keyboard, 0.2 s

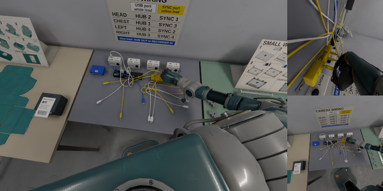R 149 673 469, -2 42 91, -100 -6 1, 0, tips 17 38 106, 19 53 108, 7 44 71, -10 40 63, -21 39 57. Base. Head -18 65. Camera 742, 0 91 41, 100 0 0

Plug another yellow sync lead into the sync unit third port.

> middle 0 0 -1 ring 0 0 -1 little 0 0 -2
